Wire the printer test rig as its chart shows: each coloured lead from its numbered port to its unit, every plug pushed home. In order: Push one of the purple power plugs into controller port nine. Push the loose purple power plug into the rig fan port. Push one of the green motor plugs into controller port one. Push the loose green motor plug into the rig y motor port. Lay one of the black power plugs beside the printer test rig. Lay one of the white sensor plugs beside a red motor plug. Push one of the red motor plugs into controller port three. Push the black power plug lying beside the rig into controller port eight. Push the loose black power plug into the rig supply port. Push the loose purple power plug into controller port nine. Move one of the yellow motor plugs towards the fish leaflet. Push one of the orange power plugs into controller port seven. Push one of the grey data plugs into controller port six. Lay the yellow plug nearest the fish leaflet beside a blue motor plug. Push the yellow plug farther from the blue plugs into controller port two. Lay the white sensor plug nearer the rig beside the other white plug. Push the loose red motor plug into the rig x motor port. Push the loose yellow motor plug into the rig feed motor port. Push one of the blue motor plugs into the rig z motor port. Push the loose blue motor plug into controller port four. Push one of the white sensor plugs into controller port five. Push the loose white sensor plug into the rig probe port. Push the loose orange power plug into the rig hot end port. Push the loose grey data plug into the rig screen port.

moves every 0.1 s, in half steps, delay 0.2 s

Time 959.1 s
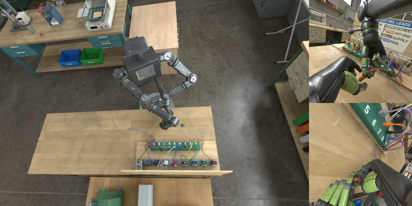C563 R467850376471561573452557433002t515538624i524557626m506553625r490543556l478541551e433791403 L469855380455554429424518562022t515479625i515427625m507456573r490459566l479460559e535827470

hold
hold
L499498504
L503494507
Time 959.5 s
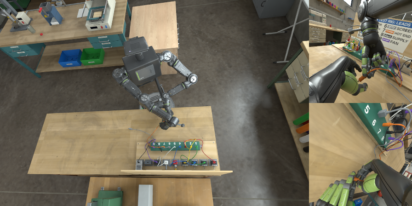C563 R467850376471561573452557433002t515538624i524557626m506553625r490543556l478541551e433791403 L469855380455554429424518562023t515479625i515427625m507456574r490460566l479461560e535827470

L505488513
L513480525
R493496503500498500500 L525470536e532476525
R480488500498492502500 L546460542501504494500e551454537
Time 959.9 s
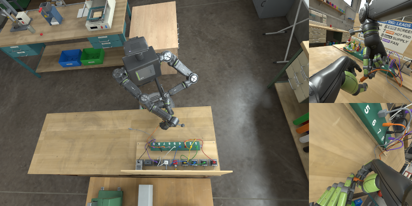C563 R467850376471561573452557433002t515538624i524557626m506553625r490543556l478541551e433791403 L471853383455554429424518562023t515479625i515427625m507456574r490460566l479461560e537826472

R462478494495484503500 L565454540505510487500e565434552
R447472489493474503500t501511496m499495498 L581456533506512483500e566420565
R441468490493466505500t501510497 L588456527504512482500e561412572
R441466490492464507500 L593458523503512484500e549412578
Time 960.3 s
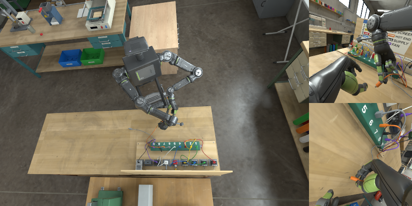C563 R463848375464563569457555428002t515538624i524557626m506553625r490543556l478541551e426789396 L482846390455558432428521566023t515479625i515427625m507456574r490460566l479461560e546818479

R443466490491464506500e445456470 L595458524503512484500e536416581
R441468490491462504500 L595458524504510482500
R439468487491462504500e447432481 L593458523502510482500
R445468478489464502500e458430487 L594458522502510482500
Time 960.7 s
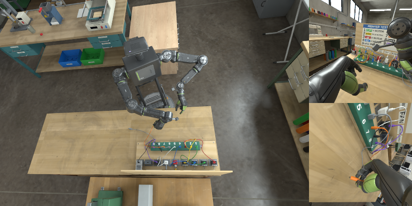C563 R448840371442565549480547414002t514538624i524557626m506552625r490543556l478541551e407779386 L506837396458566438438529573023t515479625i515427625m507456574r490460566l479461560e558795501

R454468468489464502500t502511497i498493498 L594458522502510482500
R461470459489462502500t502510497i498494498 L593458523502510482500
R464470456489464502500 L593460523502510482500
R471474461492470500500i499493498 L578466518499508484500
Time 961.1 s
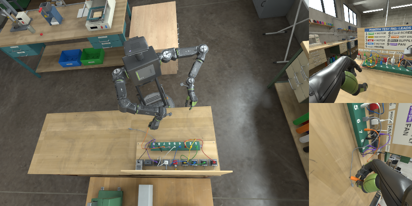C563 R438835365432567529501541409001t514538624i524557626m506552625r490543556l478541551e400769383 L524829400462572442447535577023t515479625i515427625m507456574r490460566l479461560e558785513

R478480469492476500500 L558472514499508487500
R481482474492480500500 L550478515500506490500
R481482474494480499500 L549478512498504489500
R484486476494482499500 L543480511498504491500
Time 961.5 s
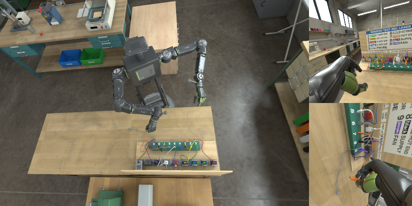C563 R433830356427567510520535408001t514538624i525557626m506552625r490543556l478541551e392764382 L540823404466576444456540580023t515479625i515427625m507456574r490460566l479461560e556780523

R486488479494484499500 L536480512500504492500
R488488481496486499500 L534482511500504492500
R486486479496486499500 L534482511500504492500
R487486475495482497500 L537482510500504492500
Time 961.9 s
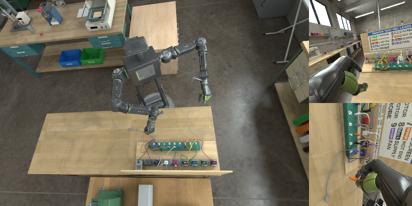C563 R430827350427568497532531410001t514538624i525557626m506552625r490543556l478541551e386761382 L550819406470577444460543581023t515479625i515427625m507456574r490460566l479461560e555778527

R486482460493474496500 L541480511498506491500
R484480448491466496500 L538480512498506491500
R488480440489464496500t502511497m500495498 L521486508
R492484439489462494500t502513495i498492497m500494497
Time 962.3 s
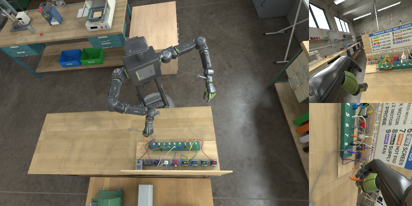C563 R428824342429569483547527416001t514538624i525557626m506552625r490543556l478541551e380759382 L559816408472578444466546582023t515479625i515427625m507456574r490460566l479461560e555778529

R498486440489462494500t502514495m500493497
R500486439489462492500t502515495i497491497
R505488438489464492500t502515495
R505490438491466492500i498491497
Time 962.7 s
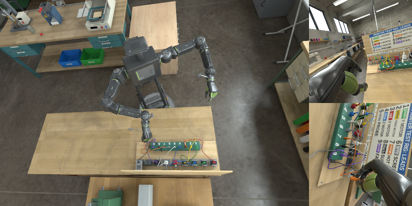C563 R428821328440569459569518430001t515539624i525557626m506552625r490543556l478541551e370759383 L561815409473578444467547582023t515479625i515427625m507456574r490460566l479461560e554778529

R506492442493470492500
R504492452495478493500
R501494474
Re504494501
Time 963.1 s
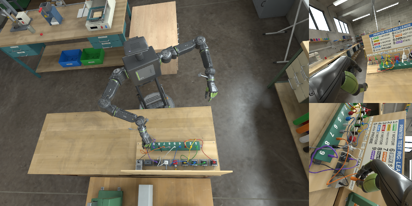C563 R430819313456569442585511449000t515539624i525557626m506552625r490543556l478541551e363763383 L561815408473579444467547582023t515479625i515427625m507456574r490460566l479461560e554778529

Rt502512496i498492497m500494497
R497496504498500500500t501511496i498493497m500495497 L498496502
R498498502
hold
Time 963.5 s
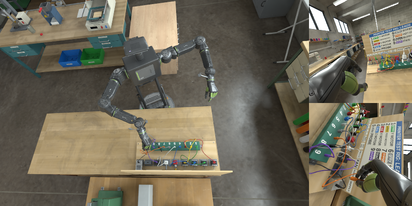C563 R431819312457569441586510450001t515539624i525557626m507552625r490543556l478541551e364762383 L561815409473578444467547582023t515479625i515427625m507456574r490460566l479461560e554778529

Ri498493498m499495498
hold
hold
hold
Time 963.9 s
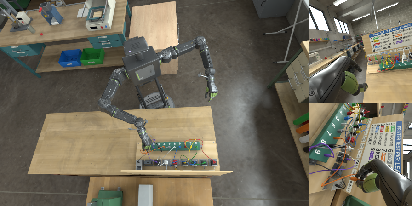C563 R431819312457569441586510449001t514539624i525557626m506552625r490543556l478541551e364762383 L561815408473579444467547582023t515479625i515427625m507456574r490460566l479461560e554778529

hold
B502506500
B506515500
B510526500
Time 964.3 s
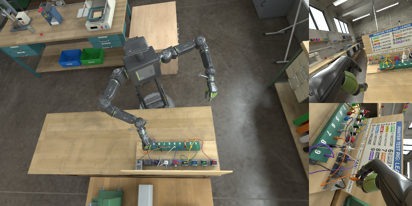C563 R431819312458569441586510449001t514539624i524557626m506552625r490543556l478541551e365762383 L561815408473579444467547582023t515479625i515427625m507456574r490460566l479461560e555778529

R510498502 B513536500
B516545499
L507502506498500500500 B518551499
L501498504 B520555499
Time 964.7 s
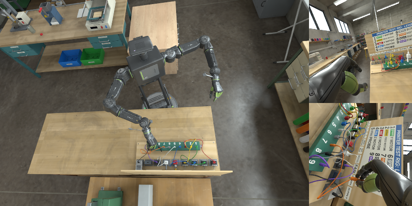C563 R443819312458569441586510450001t514539624i524557626m506552625r490543556l478541551e375762383 L574815408473579445467547582023t515479625i515427625m507456574r490460566l479461560e565778529

B520556500
B520555500
B519552500
B518547499
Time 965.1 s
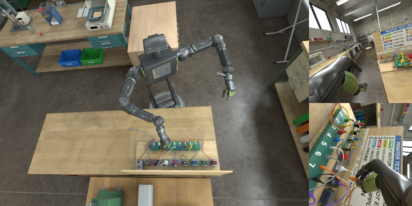C563 R469819313457568441586510449001t514539624i524557626m506552625r490543556l478541551e399762384 L600815409473578444467547582023t515479625i515427625m507456574r490460566l479461560e590778530

B515539499
B511530500
B507520500
B503510500
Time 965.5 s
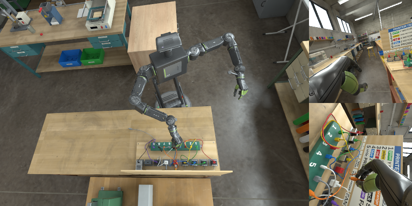C563 R491819313457568441585510449001t514539624i524557626m506552625r490543556l478541551e423762385 L622816409473578444467547582023t515479625i515427625m507456574r490460566l479461560e614778530

hold
hold
hold
hold
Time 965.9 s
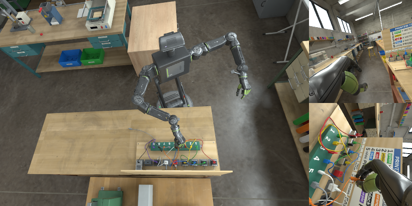C563 R492819314457569441585510449001t514539624i524557626m506552625r490543556l478541551e425762385 L623815410473578444468547582023t515479625i515427625m507456574r490460566l479461560e617778531

hold
hold
hold
hold
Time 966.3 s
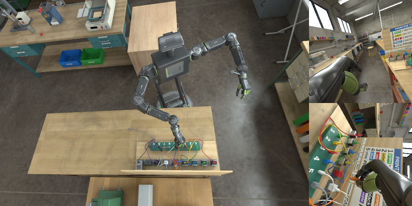C563 R493819313457568441586510449001t514539624i524557626m506552625r490543556l478541551e426762385 L624815410473578444467547582023t515479625i515427625m507456574r490460566l479461560e617778530

hold
hold
hold
hold
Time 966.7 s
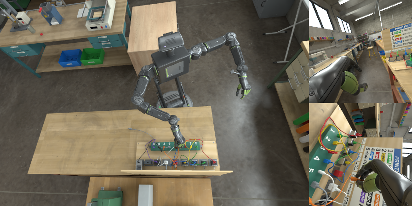C563 R493819314457569441586510449001t514539624i524557626m506552625r490543556l478541551e426762385 L623815410473578444468547582023t515479625i515427625m507456574r490460566l479461560e617778531

hold
hold
hold
R493510494500500498500
R488522487501500494500
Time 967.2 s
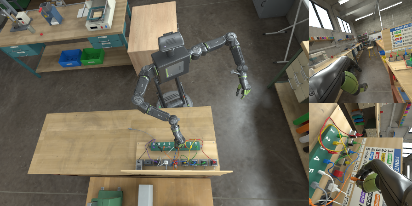C563 R493819314457568441586510449001t514539624i524557626m506552625r490543556l478541551e426762385 L624815410473578444468547582023t515479625i515427625m507456574r490460566l479461560e617778530

R483532482502500490500
R482536480502500488500
R482538478504500489500
R482536478504500491500
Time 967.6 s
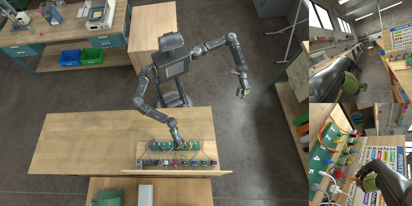C563 R491824310460571442586506449001t514539624i524557626m506552625r490543556l478541551e425765385 L624815410473578444467547582023t515479625i515427625m507456574r490460566l479461560e617778530

R483530482502500492500
R488522487502500492500
R493510494
hold
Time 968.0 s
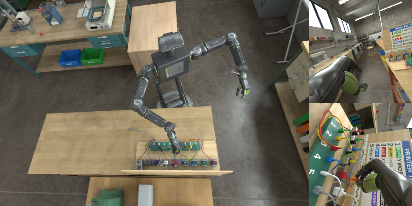C563 R488833306466576444586502449001t514539624i524557626m506552625r490543556l478541551e423771384 L624815410473578444468547582023t515479625i515427625m507456574r490460566l479461560e617778531

R498498502498500500500
hold
hold
hold
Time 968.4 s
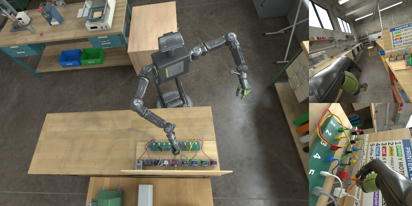C563 R488833305466575444586501449001t514539624i524557626m506552625r490543556l478541551e423772384 L624815410473578444467547582023t515479625i515427625m507456574r490460566l479461560e617778531

hold
R497508495
R498518491
R499526487
R499526485
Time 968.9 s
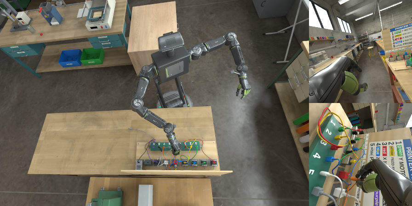C563 R488835304466575444586501449001t514539624i524557626m506552625r490543556l478541551e424773384 L624815410473578444467547582023t515479625i515427625m507456574r490460566l479461560e617778531

R499526485498500500500e522514494
R499524485
R499524484
R496520479498500500500
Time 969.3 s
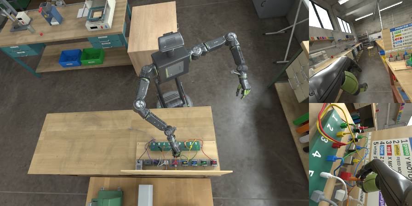C563 R488840301466575443586501449000t514539624i524557626m506552625r490543556l478541551e426776384 L624815410473578444467547582023t515479625i515427625m507456574r490460566l479461560e617778530

R497512473
R498506471
R497502475498500500500
R496500481
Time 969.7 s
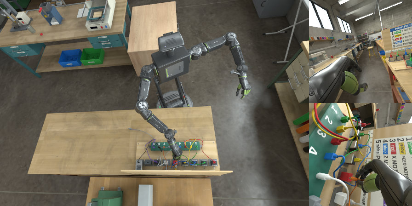C563 R488845295466575443586500449000t514539624i524557626m506551625r490543556l478541551e432780383 L624815410473578444468547582023t515479625i515427625m507456574r490460566l479461560e617778531

R497498485
R499498487498500500500
R497498493
hold
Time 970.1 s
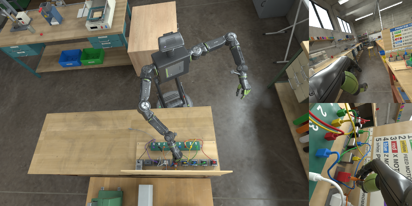C563 R488845291466574442586500449000t514539624i524557626m506551625r490543556l478541551e435781382 L624815410473578444468547582023t515479625i515427625m507456574r490460566l479461560e617778531

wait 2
R498500502
R498504502
R500506502
R497508504
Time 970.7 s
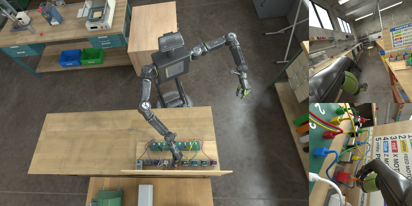C563 R488845290466574442586499449000t514539624i524557626m506551625r490543556l478541551e435781382 L624815410473578444467547582023t515479625i515427625m507456574r490460566l479461560e617778531

R495510505
R493512505
Rt502512496i498492497m500494497
Rt503514496i498491497
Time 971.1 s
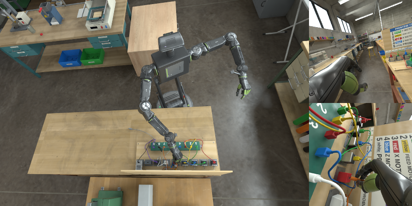C563 R488847290466574442586499449000t514539624i524557626m506551625r490543556l478541551e436782382 L624815410473578444467547582023t515479625i515427625m507456574r490460566l479461560e617778531

Rt503515495m500493497
Ri498491497
Ri498490497
R493508503t503517494i497490496m499492496
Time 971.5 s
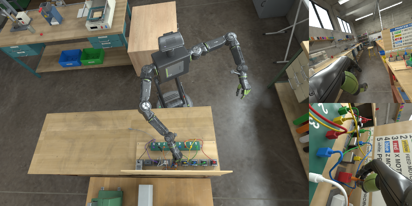C563 R488847291466574442586499449000t514539624i524557626m507551625r490543556l478541551e436783382 L624815410473578444467547582023t515479625i515427625m507456574r490460566l479461560e617778530

R493514503t503518493i497489496
R491520502
R491526502
R491530502
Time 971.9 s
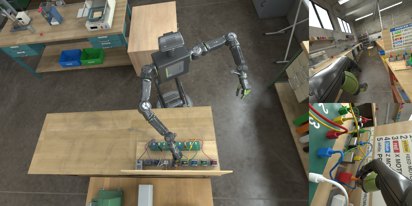C563 R488847291467574441586499449000t513539624i524556626m507550625r490543556l478541551e435783382 L624815410473578444467547582023t515479625i515427625m507456574r490460566l479461560e617778530

R491536502
R489538502
R489534502
R489532504
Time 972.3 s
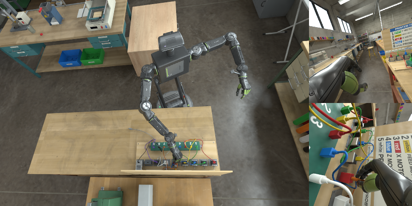C563 R488849291467573441586498449000t512539624i524556626m507550625r490543556l478541551e436785383 L624815410473578444467547582023t515479625i515427625m507456574r490460566l479461560e617778530

R491520502
R494508501
R496502499e506492499
R496498499e506488501
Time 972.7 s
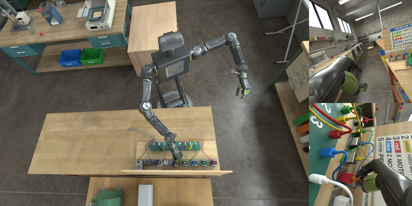C563 R488849291467574441586498449000t512539624i524556626m507551625r490543556l478541551e436785383 L624815410473578444468547582023t515479625i515427625m507456574r490460566l479461560e617778530

R496496501
hold
Rt503516495i498490497m499493496
Rt503513496i498491497m499494497
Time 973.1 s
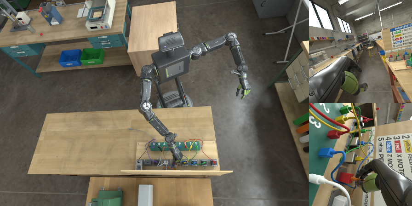C563 R488849290466574442586499449000t513539624i524556626m507551626r490543556l478541551e437783382 L624815410473578444468547582023t515479625i515427625m507456574r490460566l479461560e617778530

hold
Rt502507497i498496498m499499498r500499502l500500501
Rt502496499i500504499m500508499r500499503l500499503
Rt501489500i500509499m500515500r500498508l500499505
Rt501488500i499509499m500514500r500499505l500499504
Rt501490501
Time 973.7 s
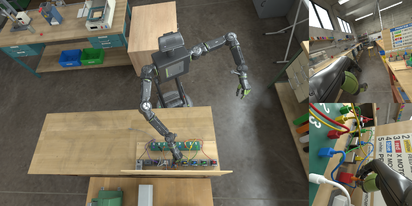C563 R488849290466574442586499449002t514539624i524558626m506553625r490542558l478541552e436783382 L624815410473578444468547582023t515479625i515427625m507456574r490460566l479461560e617778531

R500498502t500496500m500503500r500500502l500500502
Rt500499500i500500501
Rm500499500r500500502
Rr500500502l501500501
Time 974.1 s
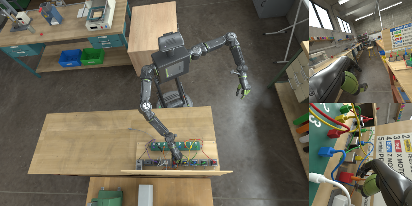C563 R488849290466574442586499449025t515527624i523567625m506567625r490541564l478540557e437783382 L624815410473578444468547582023t515479625i515427625m507456574r490460566l479461560e617778531

hold
R500494508i500500499
R505488515l500499501
R510478529
R514468540
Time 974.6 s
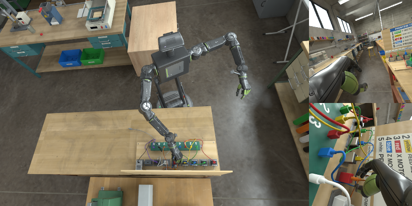C563 R489848291466574442586499449024t515527624i524566625m506566625r490541566l479540558e436782382 L624815410473578444467547582023t515479625i515427625m507456574r490460566l479461560e617778531

R514454540
R509442535502500498500
R505432526509506488500
R496432518517514479500
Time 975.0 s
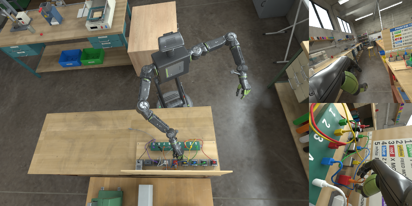C563 R492840299466574442586499449024t515527624i524566625m506566625r490541566l478539559e430776383 L624815410473578444468547582023t515479625i515427625m507456574r490460566l479461560e617778531

R480456508520516473500
R464480507518514471500e461492508
R449488520516514471500e442494514
R444482535516514471500
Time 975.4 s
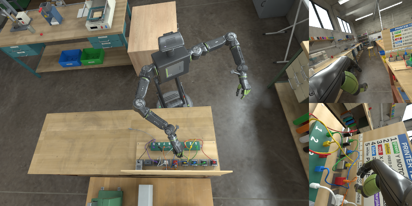C563 R491830302473583452581493442024t515527624i524566625m506566625r490541566l478539559e426772384 L624815410473578444467547582023t515479625i515427625m507456574r490460566l479461560e617778531

R442478545517514469500
R442476545515514468500
R442480545513512468500
R442480543513510466500
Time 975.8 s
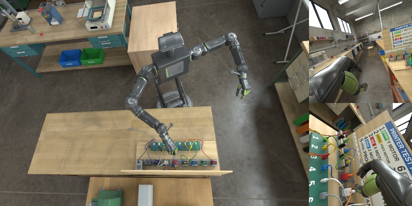C563 R479827310490594466571482432024t515527624i524566625m506566625r490541566l478539559e406771391 L623815410473578444468547582023t515479625i515427625m507456574r490460566l479461560e617778531

R442482545513510466500
R442480545511510466500
R442480545509510465500
R442482545509508465500
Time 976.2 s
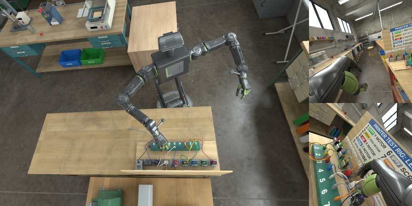C563 R468823320512596474560473425024t515527624i524566625m506566625r490541566l478539559e389774402 L623815410473578444468547582023t515479625i515427625m507456574r490460566l479461560e617778530

R443484547507508465500
R443482547505506464500
R443482547503504464500
R444484545503504466500
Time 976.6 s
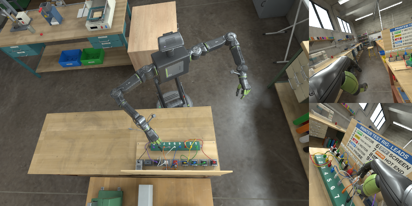C563 R457819329535591478546463419024t515527624i524566625m506566625r490541566l478539559e375777417 L623815410473578444468547582023t515479625i515427625m507456574r490460566l479461560e617778530

R446484542502504472500
R455486538501504478500
R475490523499502487500
hold
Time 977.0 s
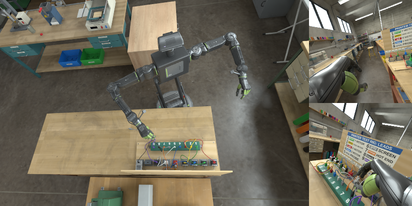C563 R447816338553582478535455418024t515527624i524566625m506566625r490541566l478539559e369779429 L623815410473578444468547582023t515479625i515427625m507456574r490460566l479461560e617778530

hold
hold
hold
hold
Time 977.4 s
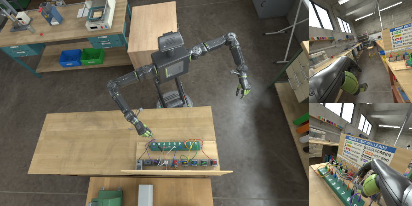C563 R444815340557579477532453418024t515527624i524566625m506566625r490541566l478539559e367779433 L623815410473578444468547582023t515479625i515427625m507456574r490460566l479461560e617778530

R501498504
hold
hold
hold
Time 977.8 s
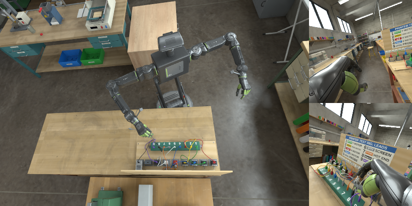C563 R444815341557579477532453418024t515527624i524566625m506566625r490541566l478539559e367779433 L623815410473578444468547582023t515479625i515427625m507456574r490460566l479461560e617778530

B500499497
B499494487
B498488472
B496482457
R490500500500500498500 B495477446
